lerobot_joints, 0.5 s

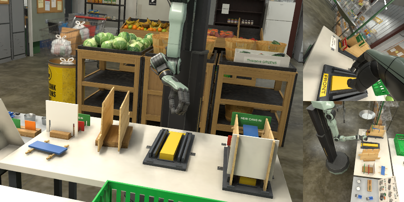R joints -12 -1 110 37 -74 -65, 517 229 137, 29 13 -95, 25 95 20, 26, tips 20 33 148, 27 78 150, 5 79 150, -16 80 146. Torso joints 751. Base. Camera 1909 780 624, -86 -42 -29, -46 88 7
{"j1.pos": -12.2, "j2.pos": -1.0, "j3.pos": 110.1, "j4.pos": 36.8, "j5.pos": -73.9, "j6.pos": -65.5, "grip.pos": 23, "thumb_x.pos": 19.8, "thumb_y.pos": 33.2, "thumb_z.pos": 148.4, "index_x.pos": 27.2, "index_y.pos": 78.5, "index_z.pos": 149.6, "middle_x.pos": 5.0, "middle_y.pos": 79.0, "middle_z.pos": 150.0, "ring_x.pos": -16.4, "ring_y.pos": 80.0, "ring_z.pos": 145.5, "t1.pos": 751.2, "forward.pos": 0.0, "left.pos": 0.0, "turn_left.pos": 0.0}

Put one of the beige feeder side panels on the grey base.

{"j1.pos": -10.2, "j2.pos": -8.0, "j3.pos": 116.7, "j4.pos": 32.5, "j5.pos": -59.2, "j6.pos": -50.9, "grip.pos": 23, "thumb_x.pos": 19.8, "thumb_y.pos": 32.9, "thumb_z.pos": 148.3, "index_x.pos": 27.2, "index_y.pos": 79.5, "index_z.pos": 149.6, "middle_x.pos": 5.0, "middle_y.pos": 79.1, "middle_z.pos": 149.7, "ring_x.pos": -16.4, "ring_y.pos": 79.9, "ring_z.pos": 145.6, "t1.pos": 751.2, "forward.pos": 0.0, "left.pos": 0.0, "turn_left.pos": 0.0}
